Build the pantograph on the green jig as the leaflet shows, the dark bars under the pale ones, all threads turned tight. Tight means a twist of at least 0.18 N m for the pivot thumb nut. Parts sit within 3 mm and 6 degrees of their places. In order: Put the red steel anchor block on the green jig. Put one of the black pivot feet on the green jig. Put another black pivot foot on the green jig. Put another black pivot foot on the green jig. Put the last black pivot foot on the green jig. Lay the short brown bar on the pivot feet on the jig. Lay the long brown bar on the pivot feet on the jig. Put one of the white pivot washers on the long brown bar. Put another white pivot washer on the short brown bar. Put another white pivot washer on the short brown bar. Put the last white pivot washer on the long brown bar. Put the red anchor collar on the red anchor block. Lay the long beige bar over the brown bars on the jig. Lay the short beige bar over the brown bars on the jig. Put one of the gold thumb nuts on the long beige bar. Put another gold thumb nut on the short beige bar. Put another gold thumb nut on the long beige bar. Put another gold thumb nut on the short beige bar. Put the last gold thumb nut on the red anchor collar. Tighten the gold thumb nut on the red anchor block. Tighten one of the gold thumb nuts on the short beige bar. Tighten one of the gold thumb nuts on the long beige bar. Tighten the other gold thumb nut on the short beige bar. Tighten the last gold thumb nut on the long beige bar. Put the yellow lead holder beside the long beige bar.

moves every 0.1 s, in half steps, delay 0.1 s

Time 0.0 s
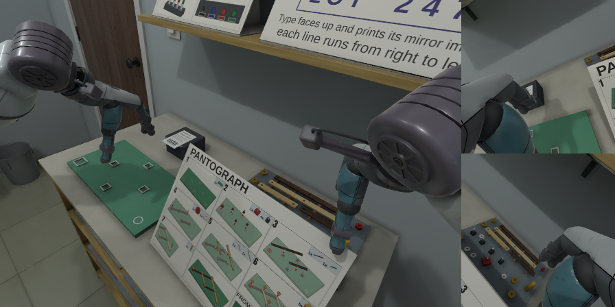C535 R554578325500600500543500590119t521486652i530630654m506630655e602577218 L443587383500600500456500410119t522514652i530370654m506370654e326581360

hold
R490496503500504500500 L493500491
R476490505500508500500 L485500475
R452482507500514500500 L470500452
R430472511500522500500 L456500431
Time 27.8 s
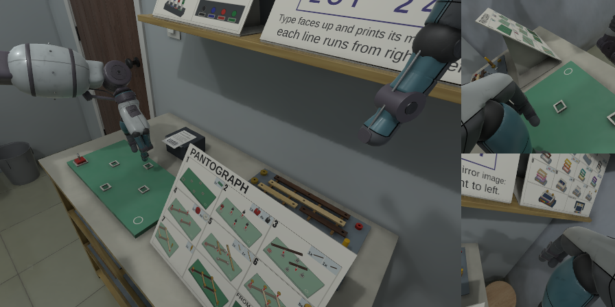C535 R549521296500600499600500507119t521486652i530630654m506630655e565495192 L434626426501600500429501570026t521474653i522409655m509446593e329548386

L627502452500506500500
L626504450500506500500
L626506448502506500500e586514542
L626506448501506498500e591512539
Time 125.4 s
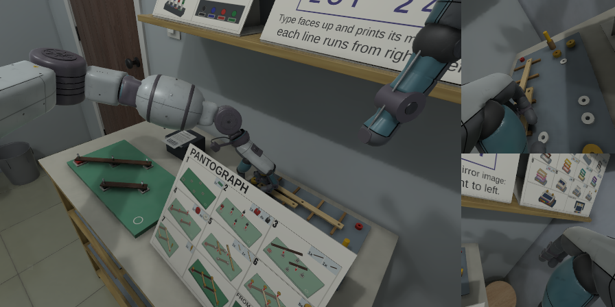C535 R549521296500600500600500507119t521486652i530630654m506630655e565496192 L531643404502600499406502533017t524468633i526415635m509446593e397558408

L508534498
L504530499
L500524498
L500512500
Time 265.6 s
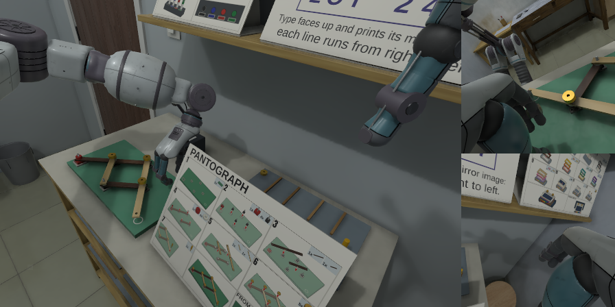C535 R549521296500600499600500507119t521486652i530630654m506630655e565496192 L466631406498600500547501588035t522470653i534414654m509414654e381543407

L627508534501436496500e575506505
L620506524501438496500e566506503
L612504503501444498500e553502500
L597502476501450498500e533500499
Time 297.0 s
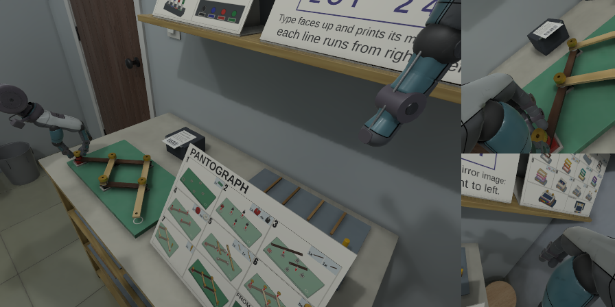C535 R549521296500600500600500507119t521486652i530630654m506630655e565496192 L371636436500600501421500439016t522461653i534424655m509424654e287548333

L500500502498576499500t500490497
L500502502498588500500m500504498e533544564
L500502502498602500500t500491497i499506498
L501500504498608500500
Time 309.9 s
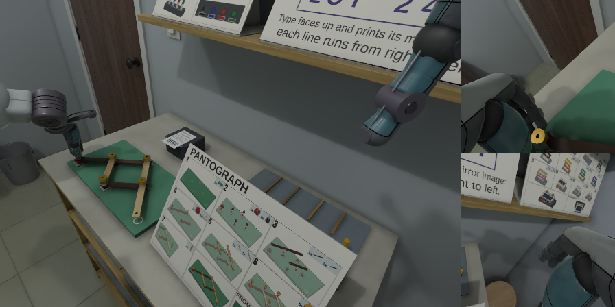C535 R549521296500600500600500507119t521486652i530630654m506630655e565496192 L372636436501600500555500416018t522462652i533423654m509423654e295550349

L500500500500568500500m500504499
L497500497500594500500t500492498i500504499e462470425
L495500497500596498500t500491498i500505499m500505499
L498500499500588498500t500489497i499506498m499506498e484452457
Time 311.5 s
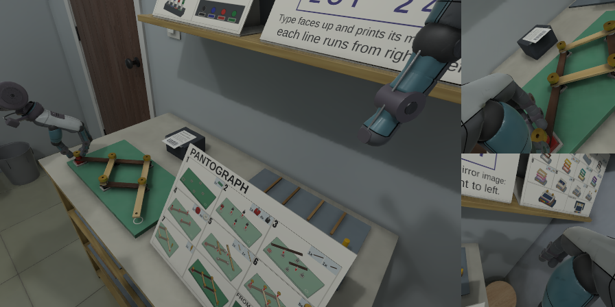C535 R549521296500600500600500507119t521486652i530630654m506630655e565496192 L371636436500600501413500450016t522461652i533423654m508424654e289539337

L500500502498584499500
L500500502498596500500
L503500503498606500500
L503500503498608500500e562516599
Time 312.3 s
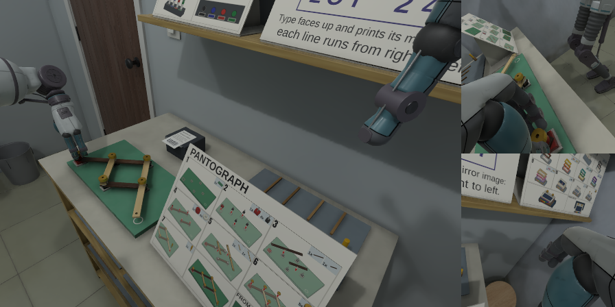C535 R549521296500600500600500507119t521486652i530630654m506630655e565496192 L371636436502600501435500576016t522461652i533423654m508424654e305554363

L502500501497578505500
L502500501499536504500e522502526
hold
Lt499492498i500504499m500504498
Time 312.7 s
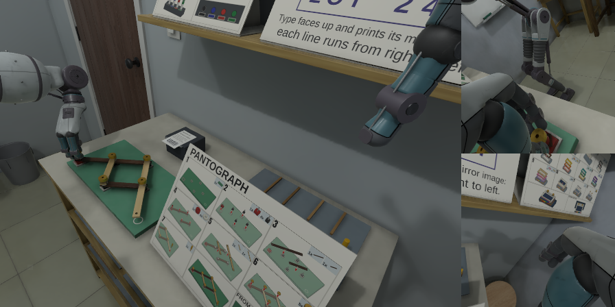C535 R550521296500600499600500507119t521486652i530630654m506630655e565496192 L371636437501600500474500597016t521461652i533424654m508424654e314552373

hold
hold
hold
L500498502
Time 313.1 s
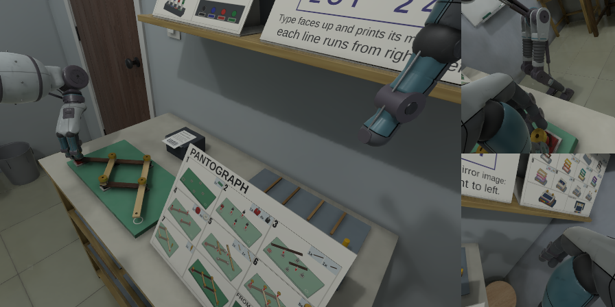C535 R549521296500600500600500507119t521486652i530630654m506630655e565496192 L371636437501600500474500597016t521461652i534424654m508424654e314552373

hold
hold
hold
hold
L500498500500488500500t500494498i499503499m500503499
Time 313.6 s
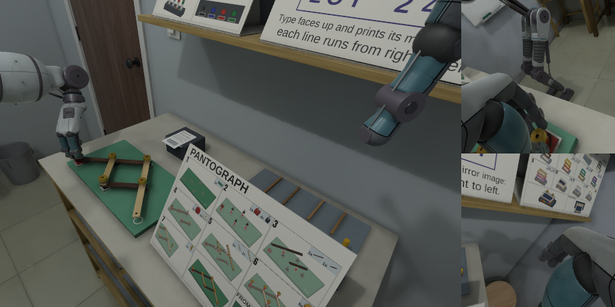C535 R549521296500600500600500507119t521486652i530630654m506630655e565496192 L371636437501600500474500597017t521461652i534424654m508424654e314552374

L500498500500470500500t500499500i500501500m500501500
L498500500500438500500t500501500i500499500m500499500
L498500499500412500500e451514446
L498498499501398498500t500501500i500499500m500499500
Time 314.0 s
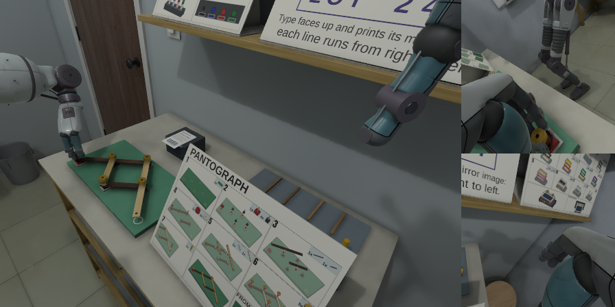C535 R549521296500600500600500507119t521486652i530630654m506630655e565496192 L371636437499600500447500585019t520462653i534423654m509422654e311552371

L498498499501396498500i500499500
L497500497501396498500t500502500i500498500m500498500
L499500496501396498500i500497500e437496404
L500498498503396497500
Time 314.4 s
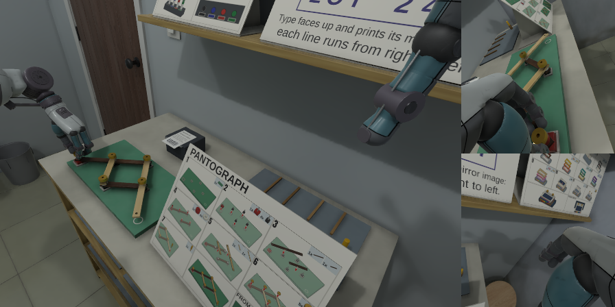C535 R549521296500600500600500507119t521486652i530630654m506630655e565496192 L371636437499600500404499527023t520464653i534420654m509421654e299554356

L500498498503398497500t501501500m500498500
L499500496503410497500
L501498496503422497500t501501500
L501500498503432497500i500499500e494426475
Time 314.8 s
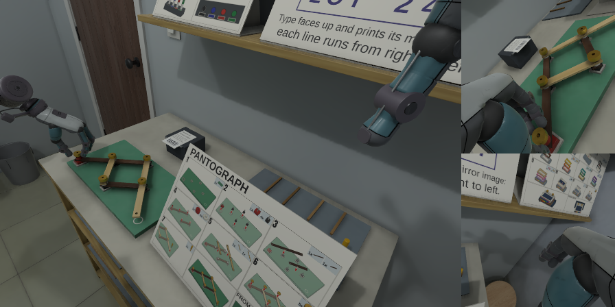C535 R549521296500600500600500507119t521486652i530630654m506630655e565495192 L371636436499600499408499460026t521465653i534419654m509419654e290546340

L501500498502444500500
L501500498502454500500m501499500
L502498500502460500500e519426512
L501502498502462500500e514450507
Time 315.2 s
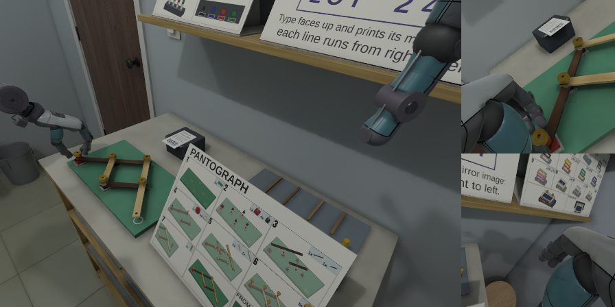C535 R549521296500600499600500507119t521486652i530630654m506630655e565496192 L371636436500600499430499428027t521466653i534418654m509418654e291530338

L503502497502462500500e501484498
L501500498502458500500
L500500500502452500500e481550480
L500500500500446500500
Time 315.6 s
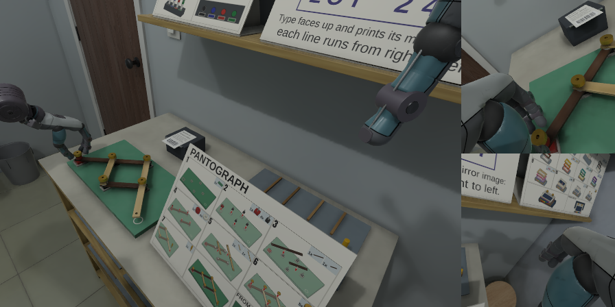C535 R549521296500600500600500507119t521486652i530630654m506630655e565495192 L371636436501600500454500411027t521465653i534418654m509418654e292525338

L500498502500444500500
L500500500500430502500e495568505
L502500500500414502500
L504500501500402502500e523558556
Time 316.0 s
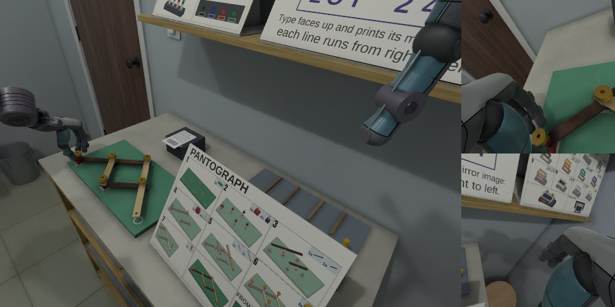C535 R549521296500600500600500507119t521486652i530630654m506630655e565496192 L371636436502600499497499400027t521465653i534418654m510418654e289538336

L502500501501398504500
L502500500499426504500
L502502500499466504500
hold
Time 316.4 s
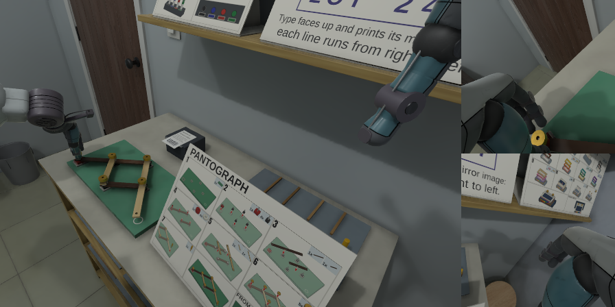C535 R549521296500600499600500507119t521486652i530630654m506630655e565496192 L372636436502600501553500415027t521466653i534418654m510418654e294546347

L499500496
hold
hold
hold
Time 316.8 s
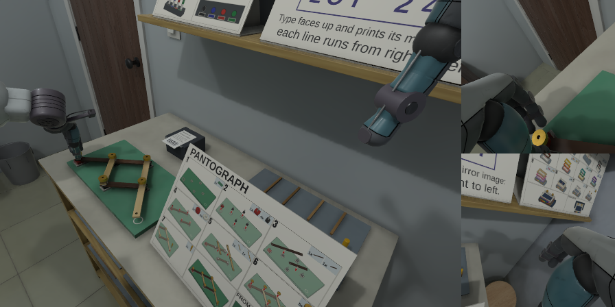C535 R549521296500600500600500507119t521486652i530630654m506630655e565496192 L372635436501600500554500416027t521466653i534418654m510418654e295546349

L500504498
hold
hold
hold
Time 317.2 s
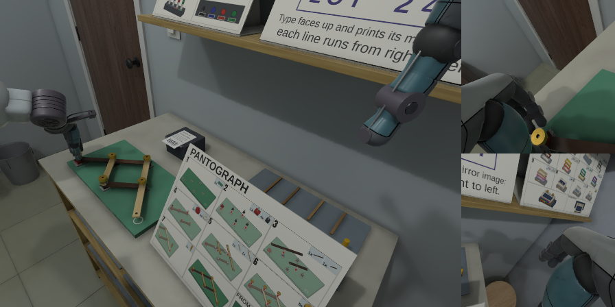C535 R549521296500600500600500507119t521486652i530630654m506630655e565496192 L372636436501600500554500416027t521466653i534418654m510418654e295546349

hold
Lt500499500i500501500m500502500
Lt500497500i500504500m500505500
hold
Lt500497500i500504500m500505500
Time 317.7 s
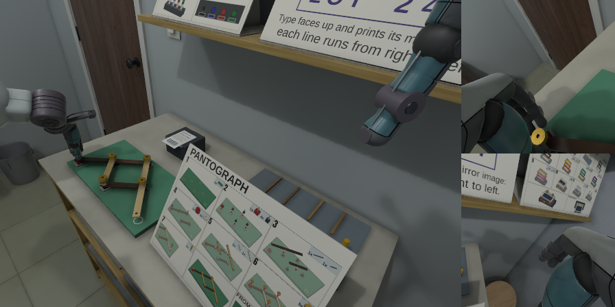C535 R549521296500600500600500507119t521486652i530630654m506630655e565496192 L372636436501600500554500416023t521464653i534420654m510421654e295546349

Li500504500
Lt500502500i499500500m499501500
Lt500497500i499501500m499502499
Lt501492498i499502499m499504498
L500500500500512500500t501493498e493506487
L500500500500550500500t501493498i500503499
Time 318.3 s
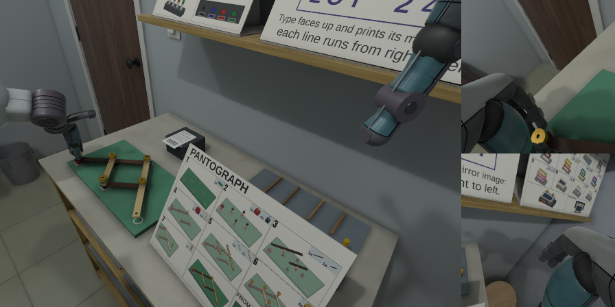C535 R549521296500600500600500507119t521486652i530630654m506630655e565496192 L372636436501600500554500416018t521462653i533423654m509423654e295546349

L498500500500584500500i500504499
L498498499500598498500t500493499m500504499e468456431
L498500498500596498500t500491498i499505499m500505498
L498500500501580498500t500490497e491446469
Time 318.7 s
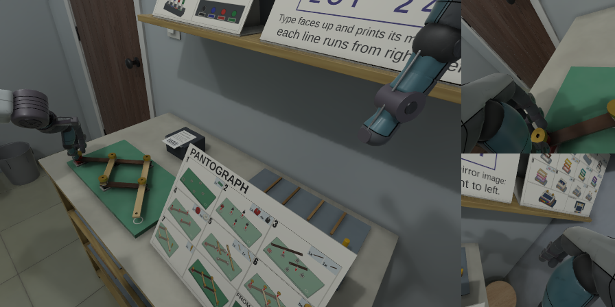C535 R549521296500600500600500507119t521486652i530630654m506630655e565496192 L371636435499600499508499400017t522461652i534423654m508424654e290541339

L498500500501562496500i499506498
L500500500499552496500t499489497i499507498m500507498e512440506
L500500500500552498500
L500500500500548498500e529430528
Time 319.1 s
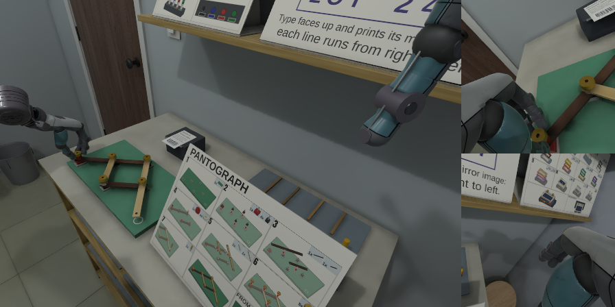C535 R549521296500600499600500507119t521486652i530630654m506630655e565496192 L371636435500600500460500408016t522460652i534423654m508424654e290529337

L498500500500540498500e516468517
L499500502500536498500e493524497
L498500500500536498500
L498500500500536498500t499490498m500505498
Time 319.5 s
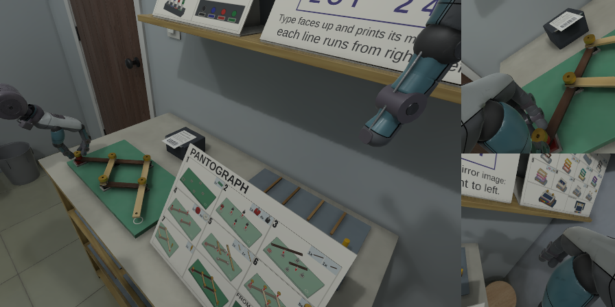C535 R550521296500600500600500507119t521486652i530630654m506630655e565496192 L371636436500600500435500424016t522461652i534424654m509425654e293523340

L500500500500536500500t499489497m500506498
L500500500498544500500t499491497i499505498m500505498e489580496
L500500500498558500500t499489497i499506498m500506498
L500500502500570500500t499491498i499505499m500505498
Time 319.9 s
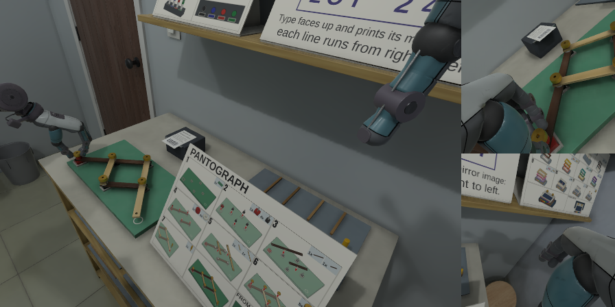C535 R549521296500600500600500507119t521486652i530630654m506630655e565496192 L371636436500600500417501445016t522461653i534424654m509425654e290537337

L499500502500582500500t500489497i499506499m500506498
L499502502498596500500t500488497
L500502502499604502500
L501500504499608502500t499489497i499506498
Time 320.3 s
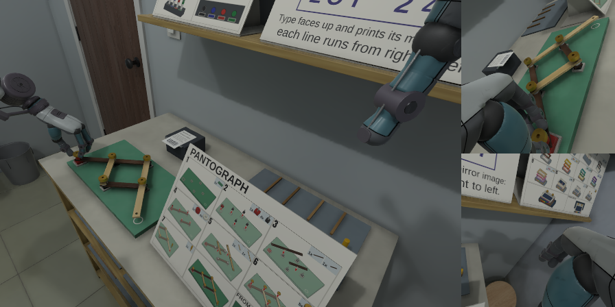C535 R549521296500600500600500507119t521486652i530630654m506630655e565496192 L371636436501600501400501499016t522461653i534424655m509425654e293551345

L500500502499608502500t499490497
L500502502497608505500i499505498m500505498
L500502502499608506500t499491497
L500502502499608506500
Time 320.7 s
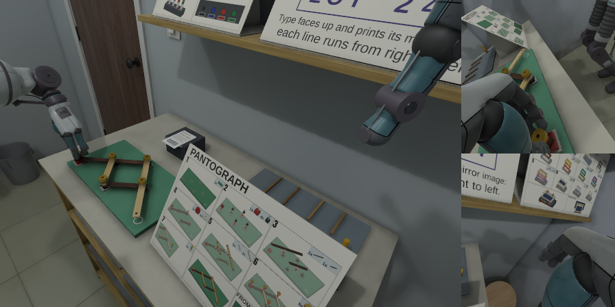C535 R549521296500600499600500507119t521486652i530630654m506630655e565496192 L371636436503600501427501568016t521461653i534424654m509424655e305552363

L500500502499582504500t500490497
L500500502497540505500t500489497i499506498m500506497
Lt500488497
Lt500490498i499505499m500505498
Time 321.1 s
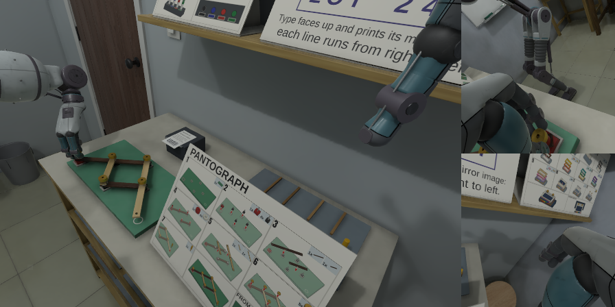C535 R549521296500600499600500507119t521486652i530630654m506630655e565496192 L372636437502600500474501597016t521461653i534424654m509425654e314551374

Lt500493498i499504499m500504498
Lm500504499
L500500500500498502500t500495499i499503499m500503499
L498500500500486502500t500498500i500501500m500501500
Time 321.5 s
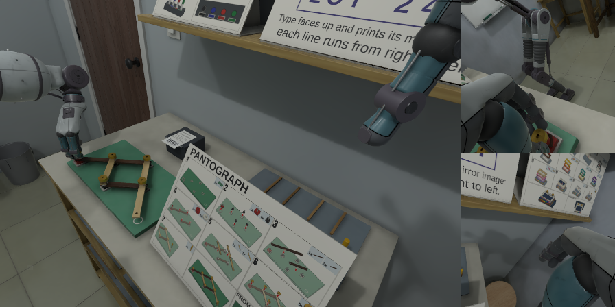C535 R549521296500600500600500507119t521486652i530630654m506630655e565496192 L371636437501600500475501597017t521461653i534424654m509424654e315550374

L498500499502468500500t500500501i500499500m500500499e482508484
L498500499502436500500t500501500m500499500
L498500499502410500500i500499500
L496500499500398498500t500501499i500499500m500499500e438508426
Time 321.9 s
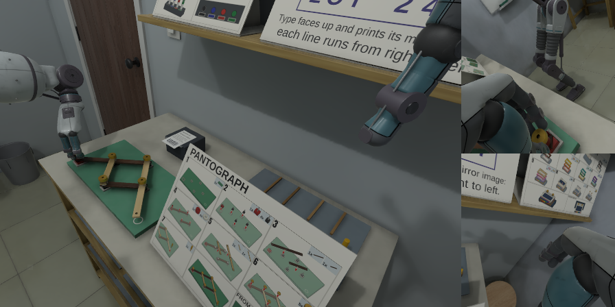C535 R549521296500600500600500507119t521486652i530630654m506630655e565496192 L372636437500600501453500588020t521463654i534422655m509423654e311551370

L498500499501396498500t500503500i500497500m500497500
L498500499501394498500m500497500
L497500497501394498500
L500498498503394497500i500499500m500498500
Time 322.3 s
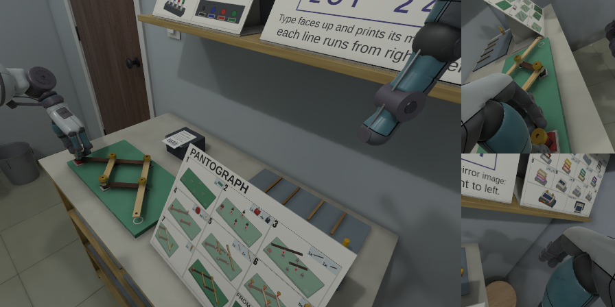C535 R549521296500600500600500507119t521486652i530630654m506630655e565495192 L371636436499600500406499534025t521465653i534420655m509420655e299551356

L500498498503400497500i500499500
L500496498503416497500t501500500i500499500e472454441
L501498498503432497500
L502498500503440497500
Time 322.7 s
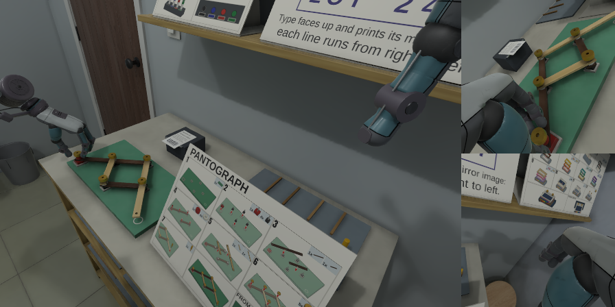C535 R549521296500600500600500507119t521486652i530630654m506630655e565496192 L371636436499600499406499466027t521466653i534419655m509418655e291543341

L502498500503446497500e504424489
L500500498502454500500e507438496
L501500498502460500500e513442505
L502500500502462500500
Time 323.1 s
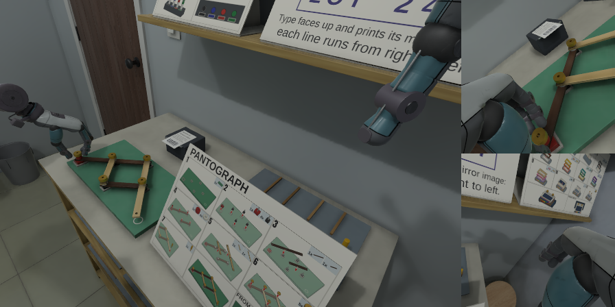C535 R549521296500600499600500507119t521486652i530630654m506630655e565496192 L371636436500600499426499433027t521466653i534418655m509418655e291529339

L501500498502464500500e512460506
L503500497500462500500
L500500498500456500500e481542480
L498500500502450500500
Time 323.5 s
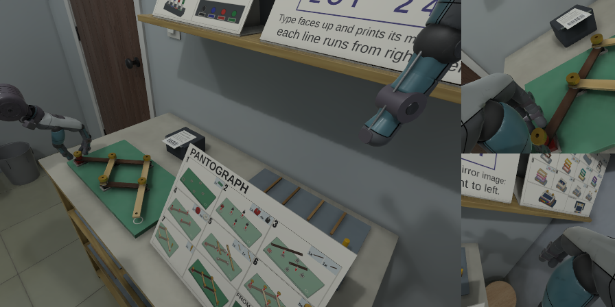C535 R549521296500600499600500507119t521486652i530630654m506630655e565496192 L371636435500600499446499416027t521466653i534418655m509418655e293522340

L500498502502446500500
L502498501502438501500
L502500501500422502500e497570513
L502500501500408502500
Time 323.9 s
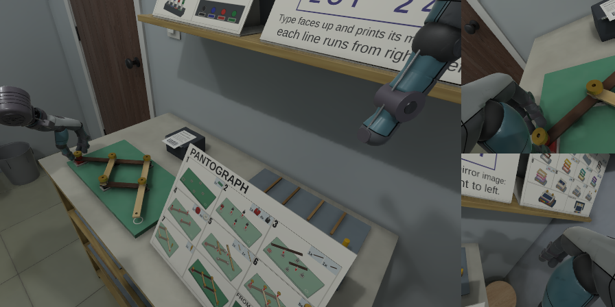C535 R549521296500600500600500507119t521486652i530630654m506630655e565496192 L371636435501600499481500402027t521466653i534418655m509418655e289534336

L502500501500400502500e527550564
L502500500499406504500
L502500500499442504500
L502500500499478504500
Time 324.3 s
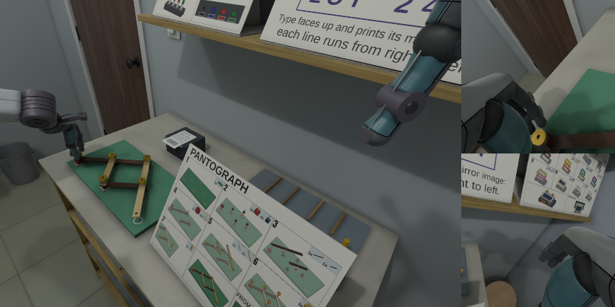C535 R549521296500600500600500507119t521486652i530630654m506630655e565496192 L372636436502600500546499411027t522466653i534418655m509418655e293545346

hold
hold
hold
L500502500m500501500
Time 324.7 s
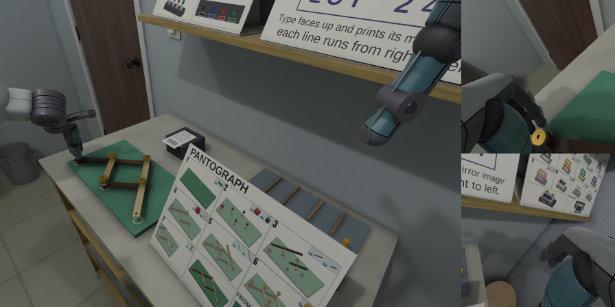C535 R549521296500600500600500507119t521486652i530630654m506630655e565496192 L372636436501600500554500416027t522466653i534418655m509418655e295545350

L500502500t500496500i500504500m500504500
Lt500495500i500505500m500505500
Lt500495500i500505500m500505500
Lt500499500i500501500m500501500
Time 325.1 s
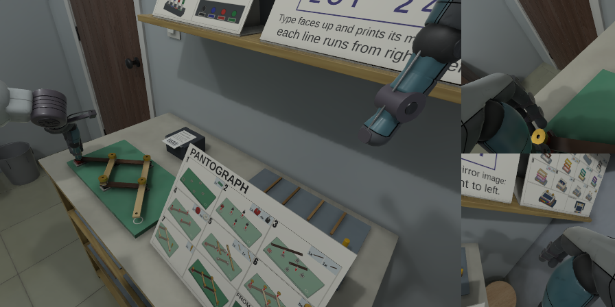C535 R549521296500600499600500507119t521486652i530630654m506630655e565496192 L372636436500600500554500416021t522463653i534421655m509421655e295545350

Lt500495498i499502499m500502498
Lt501490497i499504498m500504498
Lt501489497i499505498m500504498
Lt501489497i499506498m500505498
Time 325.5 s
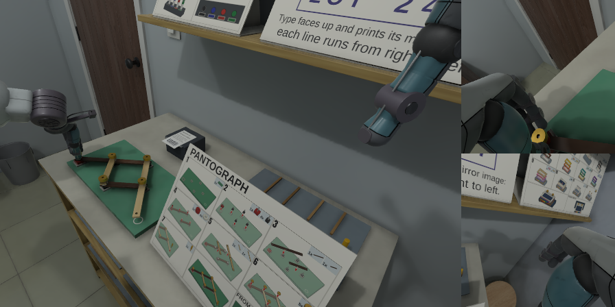C535 R549521296500600500600500507119t521486652i530630654m506630655e565496192 L372636436500600500554500416018t522461653i533422654m509423654e295545350

L500500500500526500500e484498473
L500500500500568500500
L496500499500594498500t501488497e464470426
L496500499500598498500
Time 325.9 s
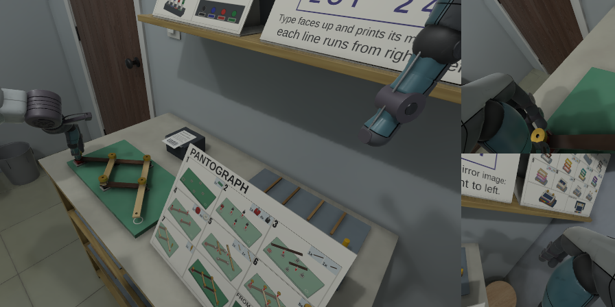C535 R549521296500600499600500507119t521486652i530630654m506630655e565496192 L372636436500600499536500407017t522461653i533423654m509424653e293544345

L498500498500590498500
L498500500501574498500t500488497i499506499e497442480
L498500500501558496500
L498500500499552496500
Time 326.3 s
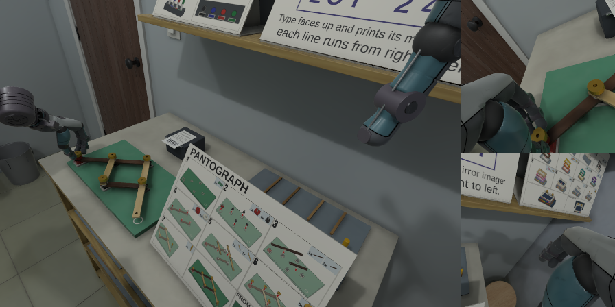C535 R549521296500600500600500507119t521486652i530630654m506630655e565496192 L371636435499600499474499403016t522460653i533423654m509424654e290533337

L498500500500550498500e529424526
L499500502500544498500
L499500502500538498500e511484512
L499500502500534500500e486538491
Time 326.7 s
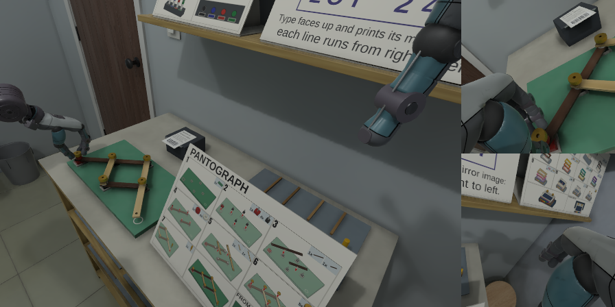C535 R549521296500600499600500507119t521486652i530630654m506630655e565496192 L371636435500600500443500418017t522460653i533422655m509423654e295519341

L498500500500534500500
L498500500500534498500
L500502500500536498500
L500500502500544500500
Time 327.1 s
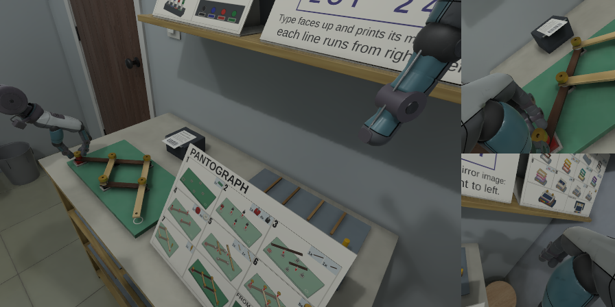C535 R549521296500600500600500507119t521486652i530630654m506630655e565496192 L371636436500600500425500434016t522460653i533422655m509423654e291529339

L500500502500558500500
L500500502498568500500
L500502502498580500500
L499502502498594500500
